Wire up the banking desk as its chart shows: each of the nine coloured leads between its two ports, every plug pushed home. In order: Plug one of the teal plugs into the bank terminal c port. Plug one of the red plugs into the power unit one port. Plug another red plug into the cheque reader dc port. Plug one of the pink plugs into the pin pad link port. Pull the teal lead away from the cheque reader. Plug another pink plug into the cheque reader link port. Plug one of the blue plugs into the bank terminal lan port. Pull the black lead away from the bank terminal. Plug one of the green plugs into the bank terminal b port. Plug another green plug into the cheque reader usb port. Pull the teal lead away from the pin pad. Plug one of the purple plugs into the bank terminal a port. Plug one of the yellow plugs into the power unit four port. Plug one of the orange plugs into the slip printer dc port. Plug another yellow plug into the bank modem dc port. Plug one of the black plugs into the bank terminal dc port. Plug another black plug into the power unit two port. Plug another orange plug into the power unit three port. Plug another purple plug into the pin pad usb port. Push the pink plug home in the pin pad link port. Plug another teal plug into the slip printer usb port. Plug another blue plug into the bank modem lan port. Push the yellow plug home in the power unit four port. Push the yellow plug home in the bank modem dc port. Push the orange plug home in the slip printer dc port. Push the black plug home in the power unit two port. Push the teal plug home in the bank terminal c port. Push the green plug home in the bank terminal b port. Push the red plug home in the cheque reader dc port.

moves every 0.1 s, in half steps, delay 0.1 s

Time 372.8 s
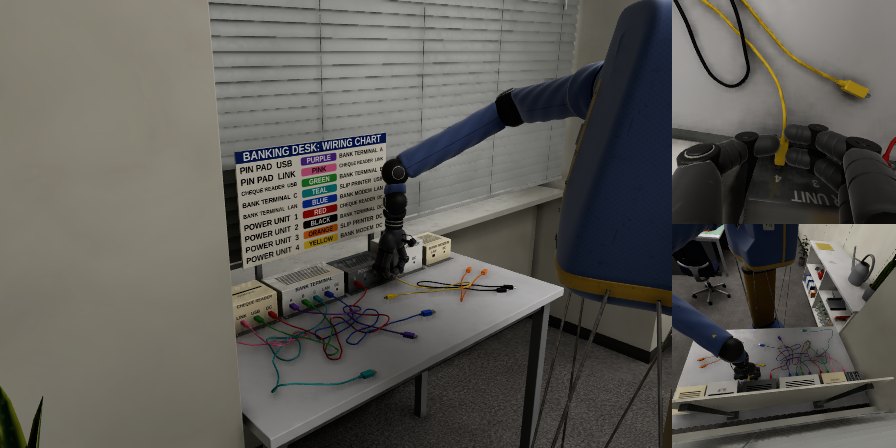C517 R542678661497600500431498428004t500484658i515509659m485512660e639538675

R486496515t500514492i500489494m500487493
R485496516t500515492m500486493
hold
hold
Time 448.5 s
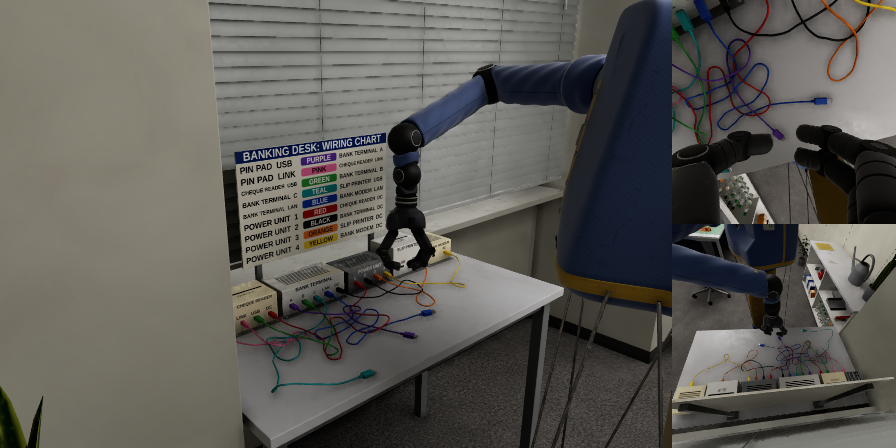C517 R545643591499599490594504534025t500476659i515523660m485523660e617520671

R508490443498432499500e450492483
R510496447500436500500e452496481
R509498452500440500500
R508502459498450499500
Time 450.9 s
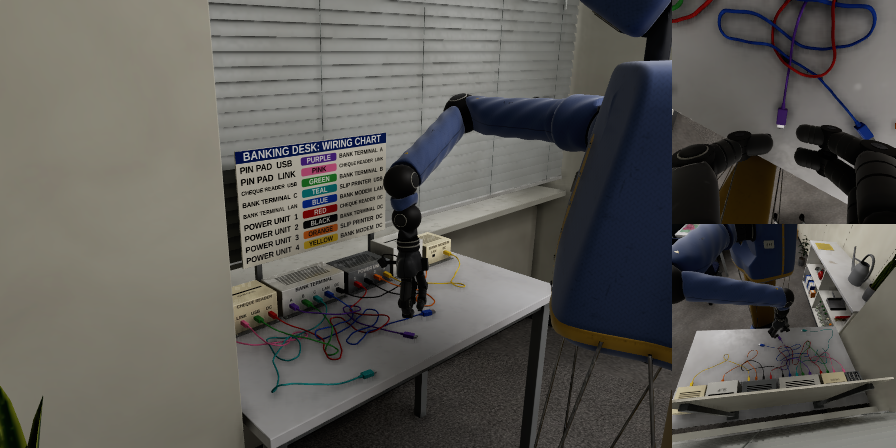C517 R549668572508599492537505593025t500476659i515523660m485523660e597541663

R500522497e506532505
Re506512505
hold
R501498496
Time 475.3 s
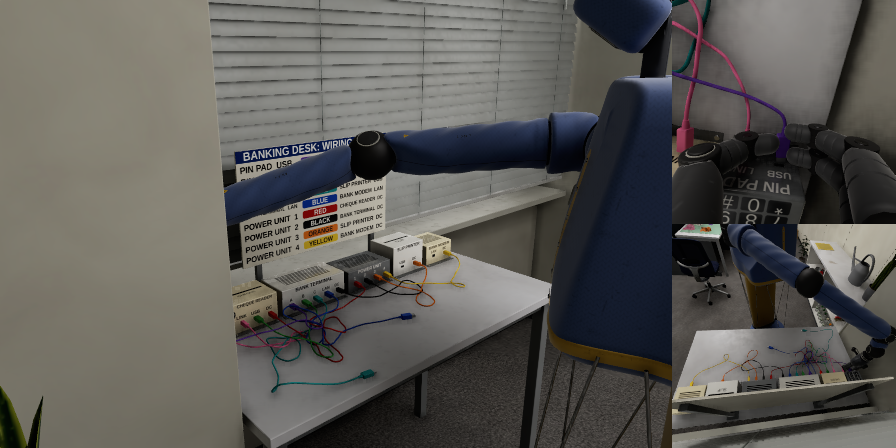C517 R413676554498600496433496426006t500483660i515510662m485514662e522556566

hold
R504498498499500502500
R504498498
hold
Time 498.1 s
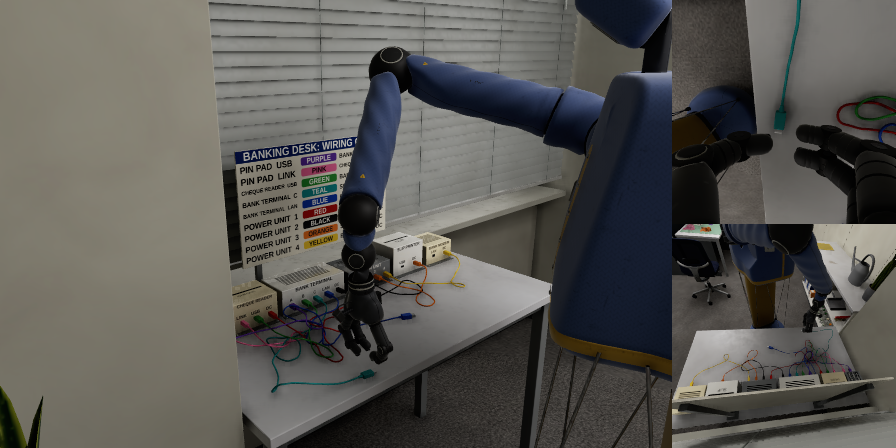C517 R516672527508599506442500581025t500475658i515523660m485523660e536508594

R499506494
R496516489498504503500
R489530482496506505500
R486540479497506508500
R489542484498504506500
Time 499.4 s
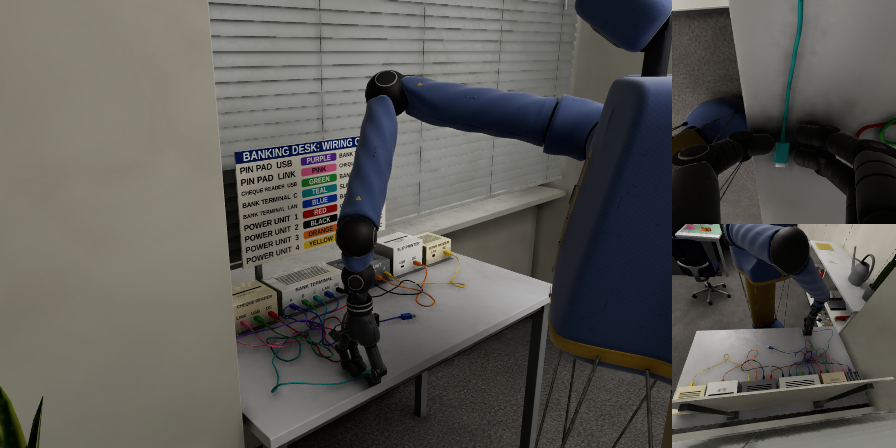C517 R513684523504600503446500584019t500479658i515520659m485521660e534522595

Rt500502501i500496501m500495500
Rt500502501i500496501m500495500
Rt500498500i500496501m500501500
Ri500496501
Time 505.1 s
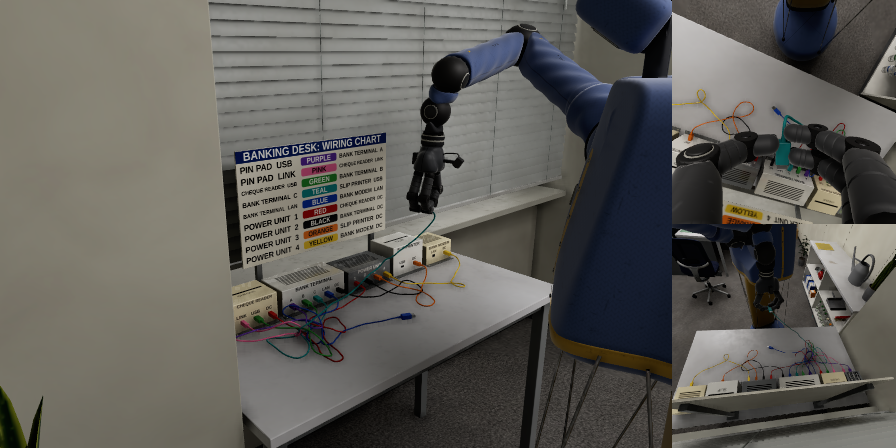C517 R560601591494600499444496417007t500483658i515509660m485516660e637492664

R566548579501524498500
R555550576501518498500
R550556577503514500500
R549566582503512500500
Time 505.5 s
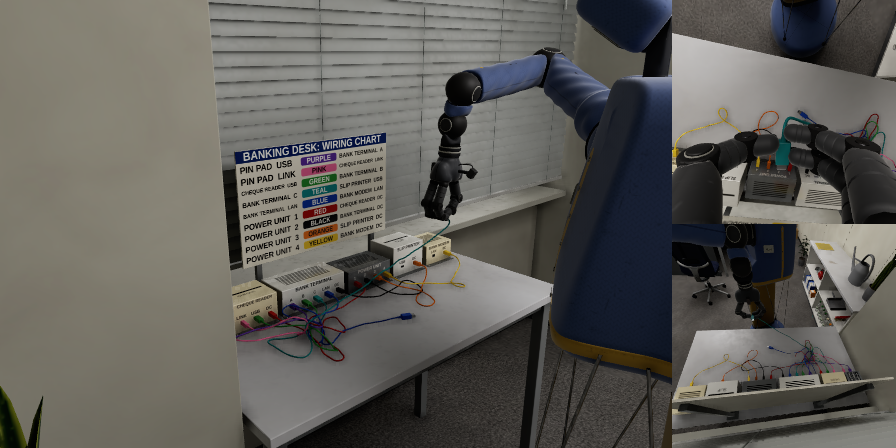C517 R574612609494600499431495428007t500483658i515509660m485516660e661509672

R547574585503510500500
R543578587501508498500
R530578587503506500500
R515580586503506500500e551548496
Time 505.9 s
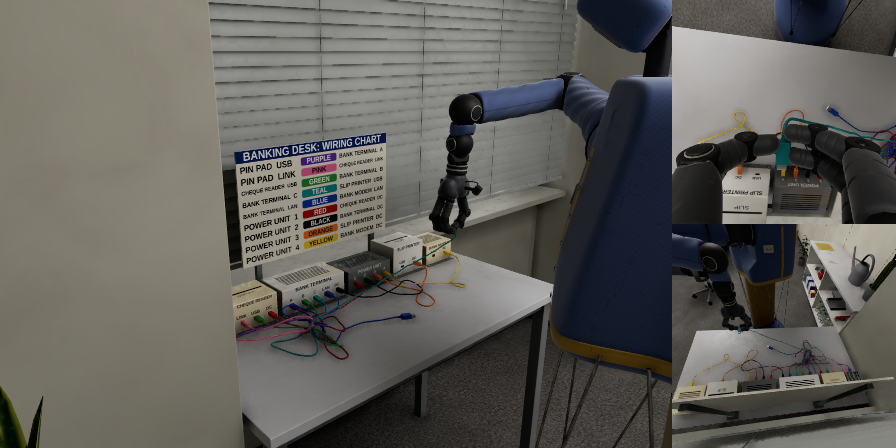C517 R583628628495600499425495434007t500483659i515509660m485516660e681527674

R498580583
R483578580504502501500
R470576573
R458576569
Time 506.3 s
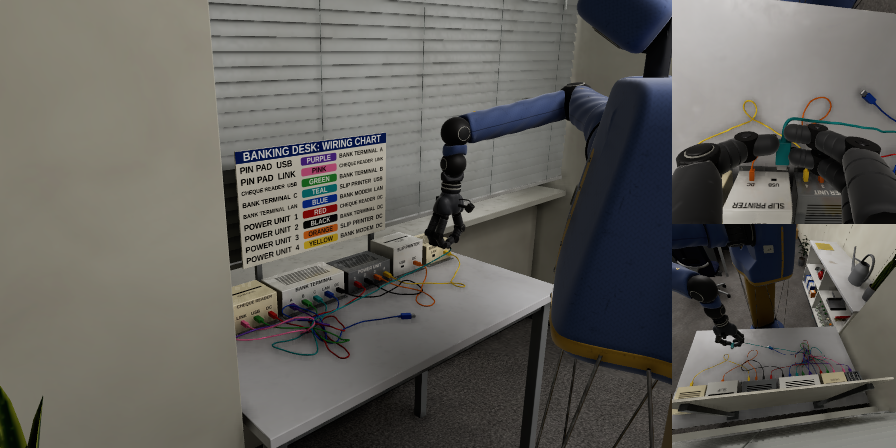C517 R582646646495600500423496436007t500483659i515509660m485516660e687535674

R452574564502500501500
R449572562e448502509
R452564557e450510507
R457556550e462528507
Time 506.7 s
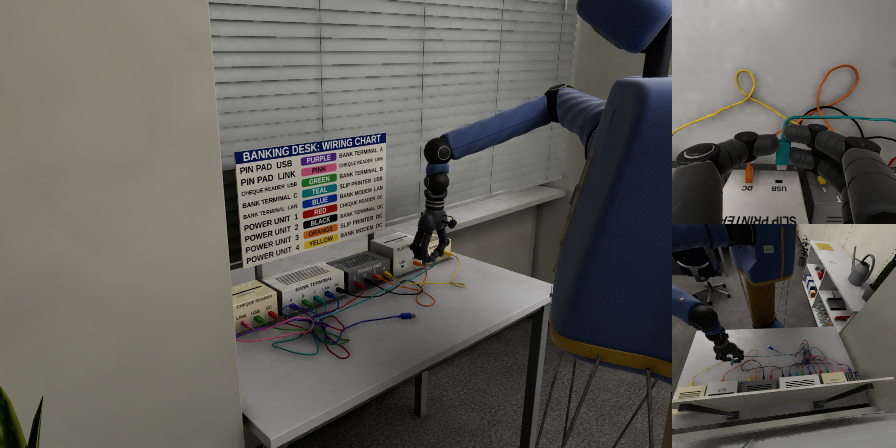C517 R572663660496600500423497436007t500483659i515509660m485516660e676536676

R465546544e466536505
R467538538
R469532532
R472526527
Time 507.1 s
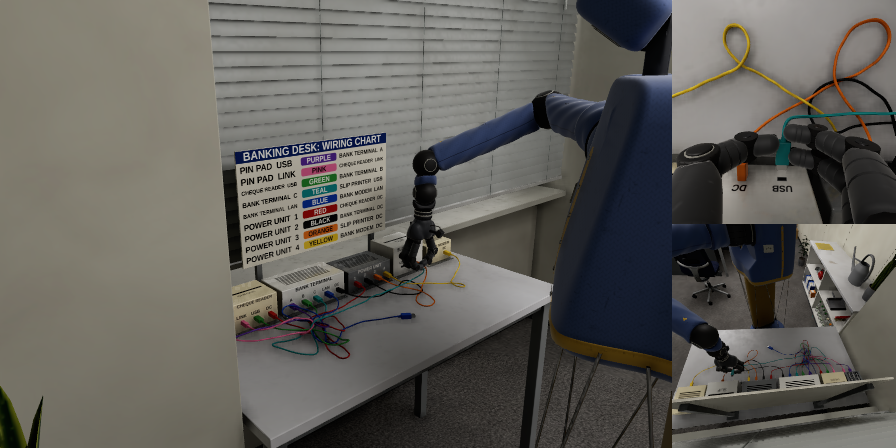C517 R565674669496600500423497436007t500483659i515509660m485516660e668541677

R477518520
R485512514
R492504507
hold
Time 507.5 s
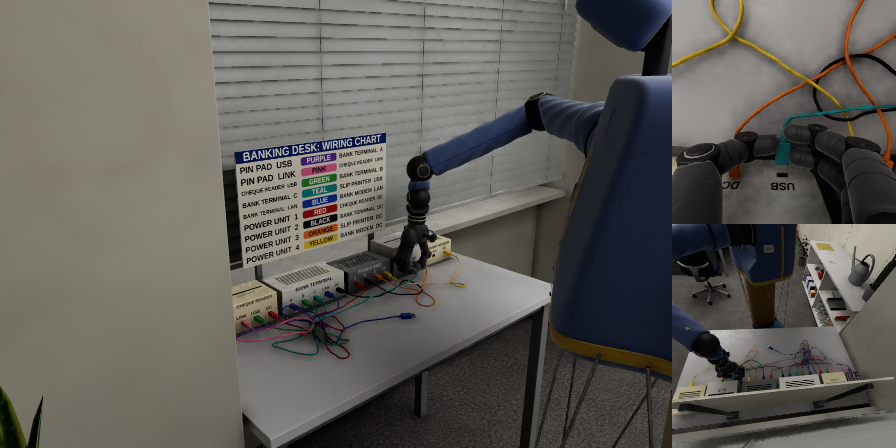C517 R561678673495600500423497436007t500483659i515509660m485516660e663542677

hold
hold
hold
R496498502502500501500
R492498504502498501500
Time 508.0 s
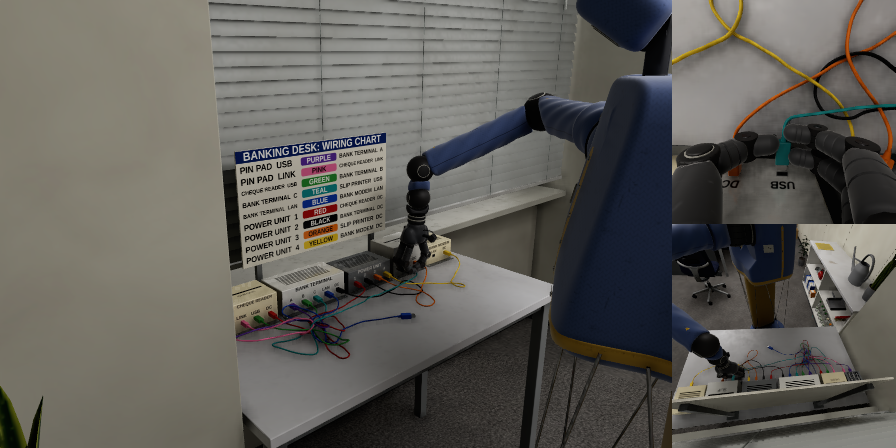C517 R561678674495600501423497436007t500483659i515509660m485516660e663542677

R494498505502498501500
R495498504
R495496504
R495496504
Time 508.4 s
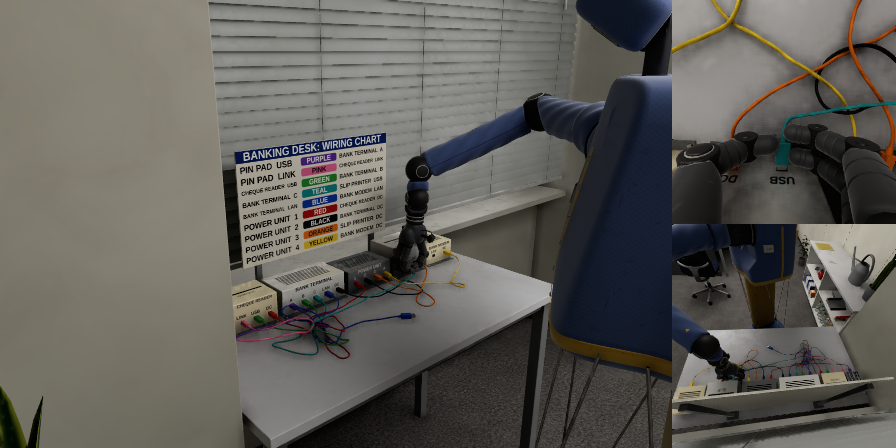C517 R559678675494600501424496435007t500483659i515509660m485516660e662543677

R494496505
R495496506
R495496506
hold
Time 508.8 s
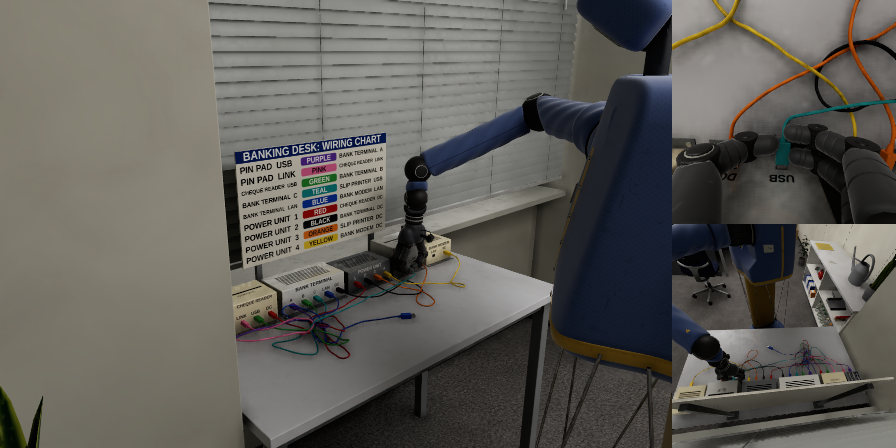C517 R559678676494600501424497435007t500483659i515509660m485516660e661543677

hold
R494494508496500502500
R494492508492500504500
R493494510492500504500
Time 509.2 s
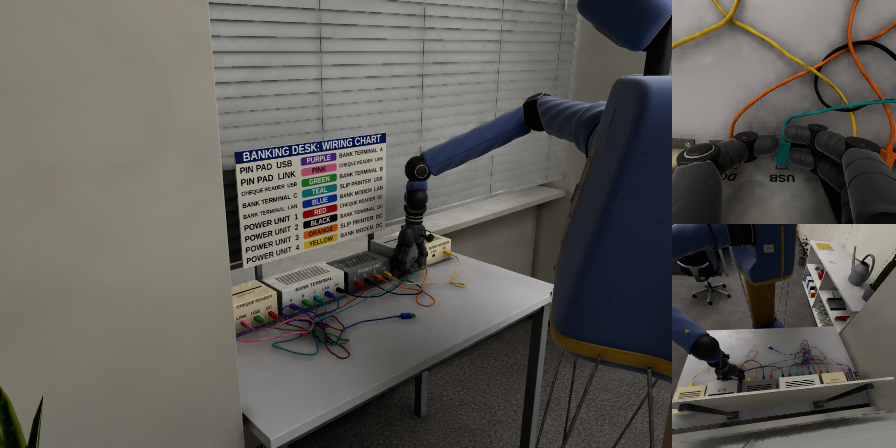C517 R559678676494600500424495436007t500483659i515509660m485516660e661543677

R494494508
R494496505501500498500
R494496505508500493500
R494496505510498493500
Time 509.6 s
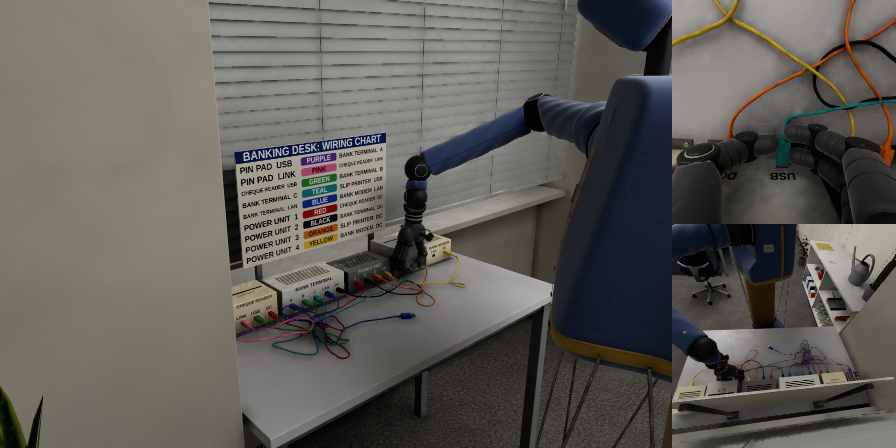C517 R559678676494600498424495436007t500483659i515509660m485516660e661543677

R494494505510498493500
R494494505504500498500e490510500
R494496505500502503500e512520501
R495496506496500505500
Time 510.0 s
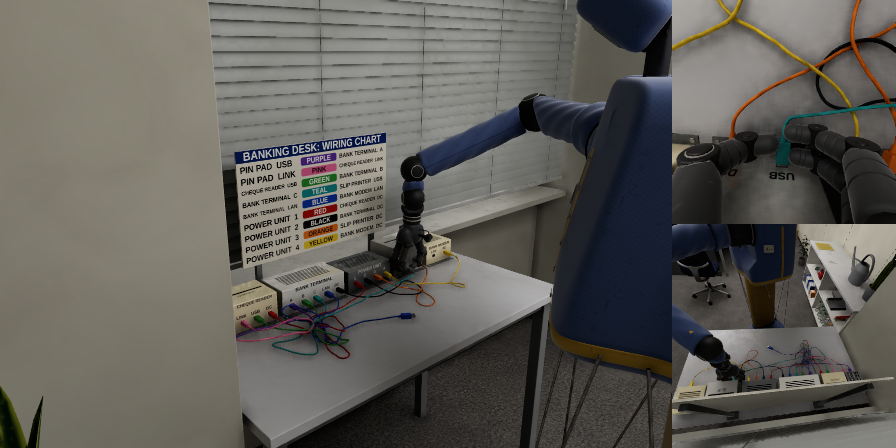C517 R559678676497600503424500435007t500483659i515509660m485516660e658543677

R496494505496500505500
hold
hold
R491496508
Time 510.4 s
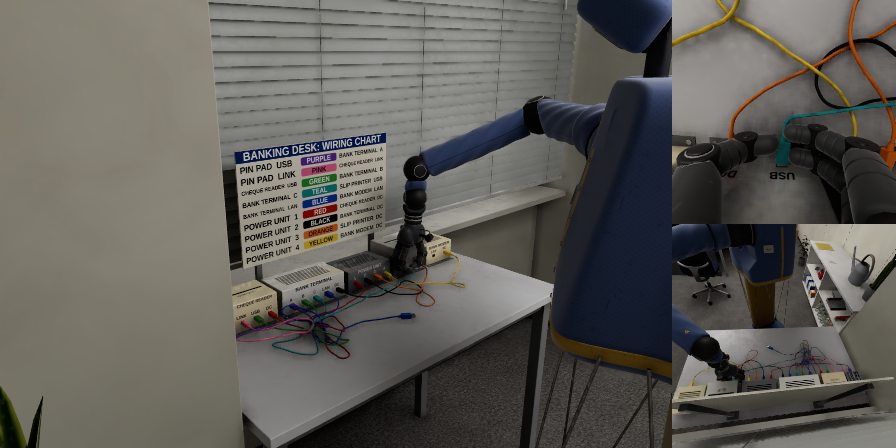C517 R558678676495600501424497435007t500483659i515509660m485516660e661545678

R489496512503502500500
R488496513
R489496512503500500500
hold
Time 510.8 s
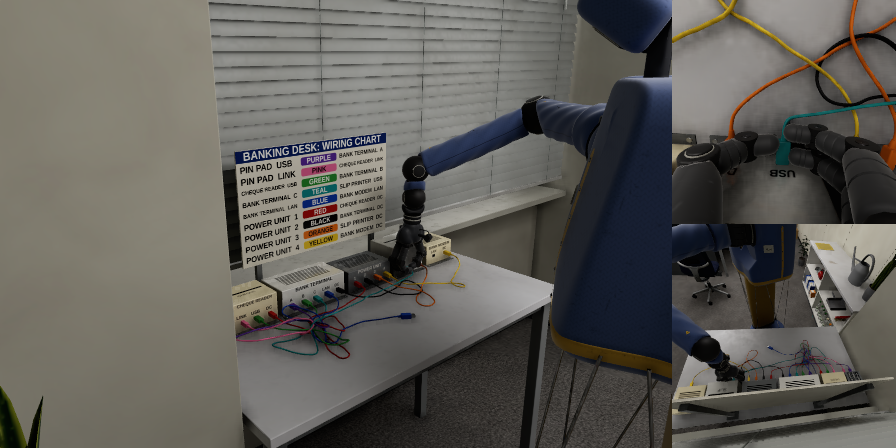C517 R558678677495600502424498435007t500483659i515509659m485516660e660545678

R489496512
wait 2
R488496513500502500500
R486496515
R486496515499502502500
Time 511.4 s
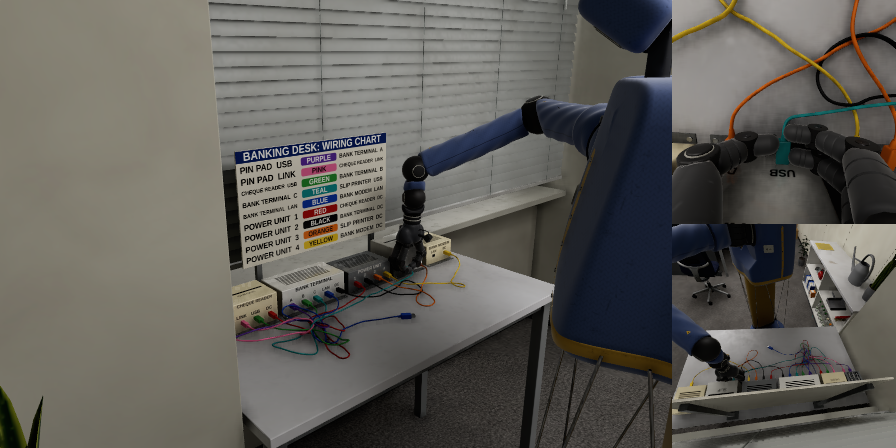C517 R558678677495600502424498435007t500483659i515509659m485516660e659545677

hold
hold
hold
R488494513500500500500
R488494513497498498500
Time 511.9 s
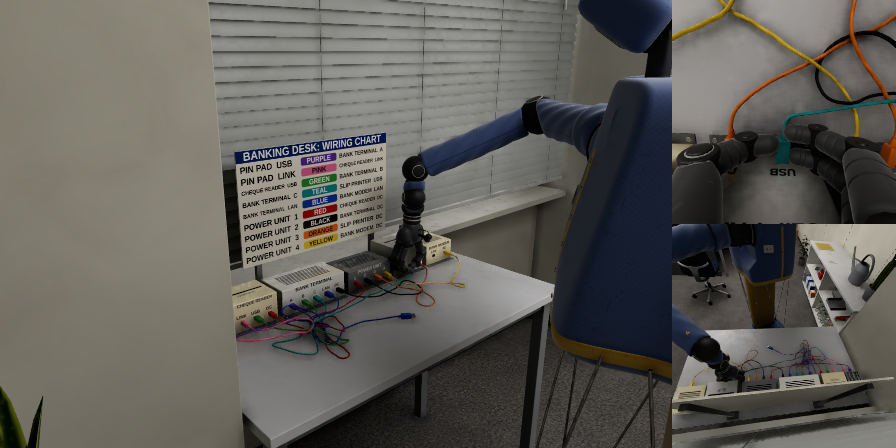C517 R558678677495600502423497436007t500483659i515509659m485516660e660545678

R489494512
R489494512498500499500
R489494512502502501500
R488496513505504504500
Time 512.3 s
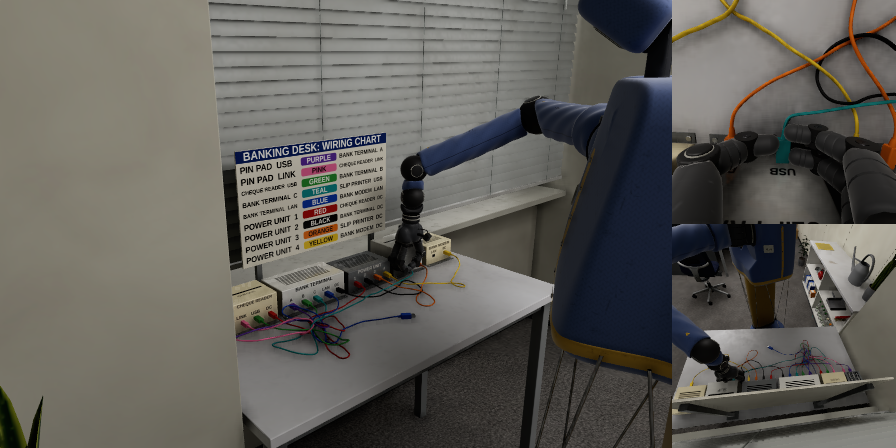C517 R558678677496600500424497435007t500483659i515509660m485516660e659545678

R486496512505506504500
R486496512505506504500
R486496515
R486496515500500500500
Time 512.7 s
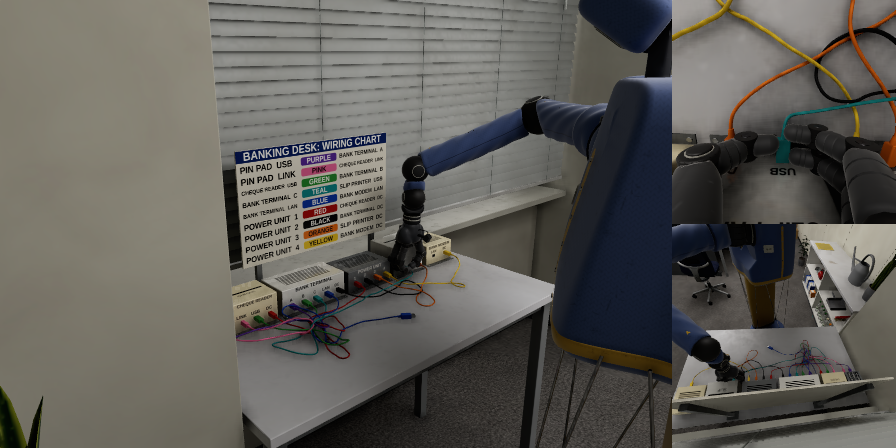C517 R557678677495600503422498437007t500483659i515509659m485516660e660546678

R486494515497498498500
hold
hold
hold
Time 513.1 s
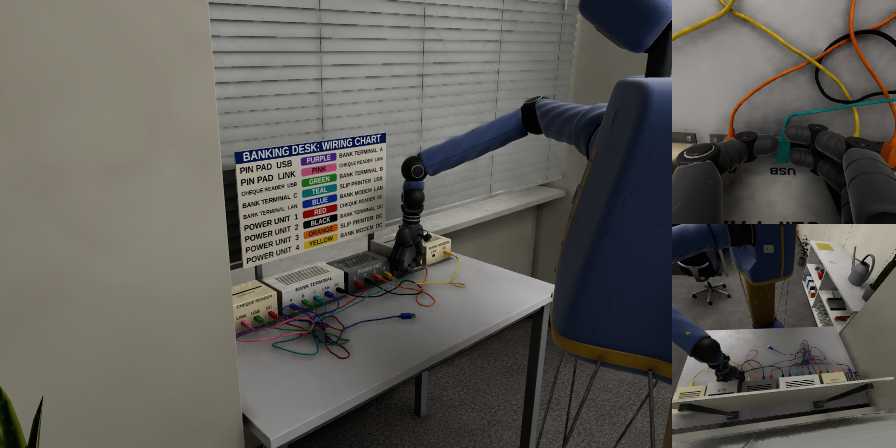C517 R557678678496600502423498436007t500483659i515509659m485516660e659545677

hold
R490496510t500514492i500490495m500488494
R494496505t500506496i500499498m500495497
R496496502t500497499i500510500m500503499
R498496499t500493500i500513501m500506500
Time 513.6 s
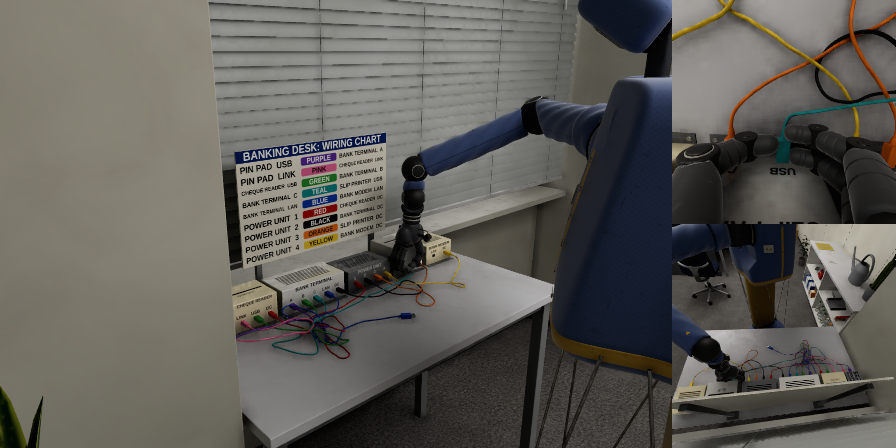C517 R557678677495600502423498436008t500483659i515510659m485516660e660546678

R498496499t500492501i500514502m500507500
Rt500492502i500508501m500507501
R501486498i500503501m500507501
R505476496t500494502
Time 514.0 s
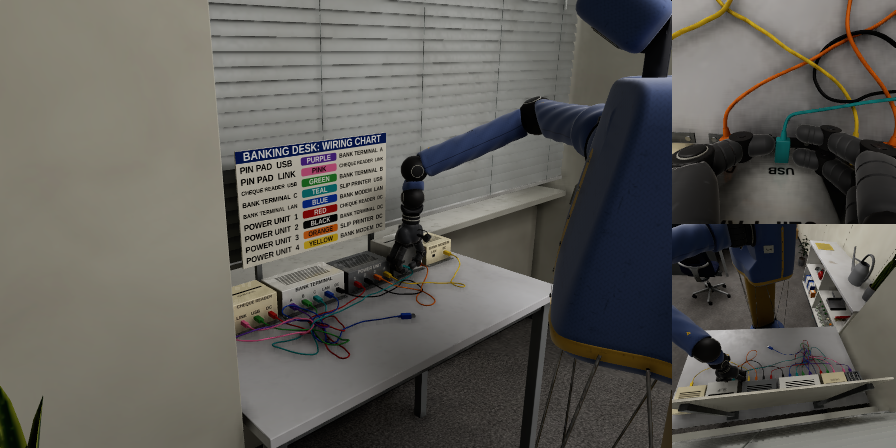C517 R557678677495600502423498436023t500477658i515523660m485522660e659545678

R512464484499496502500t500496501i500499500e518488499
R517456470499490502500t500497500i500500499
R513452462500472500500t500502500m500498500
R504456461501452498500t500503500
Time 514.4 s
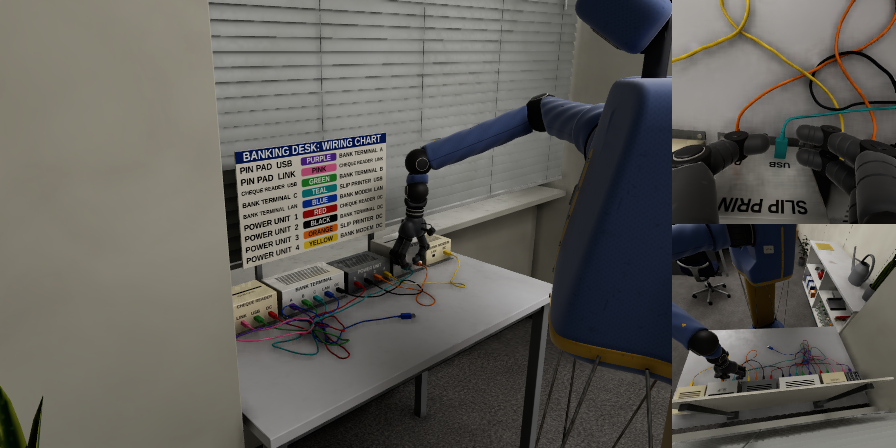C517 R560671674494600502427497432029t500472659i515523660m485526660e664543677

R496462459501440498500t500503499
R494468458500434500500t500502499e491486498
R494472458500432500500m500499500e493484500
R494474458500432500500e490486500
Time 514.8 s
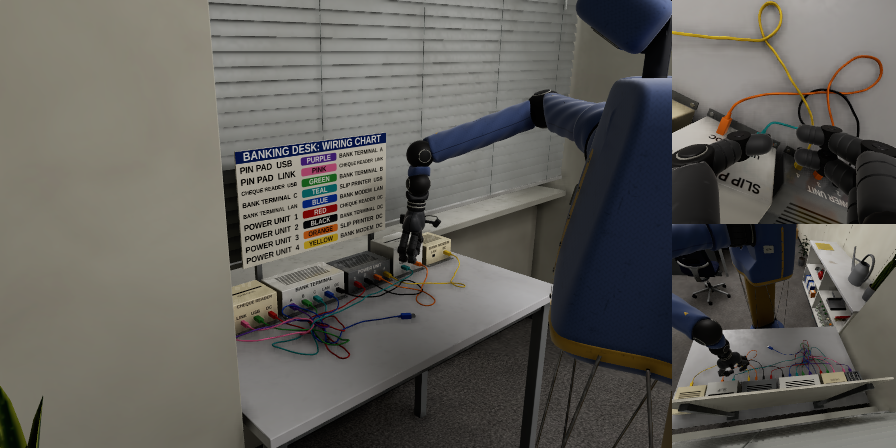C517 R559664665494600500464498407025t500475658i515523660m485524660e665540677

R494480455500432500500
R495482456500432500500
R494484458500432500500
R495484456500432500500e481488498
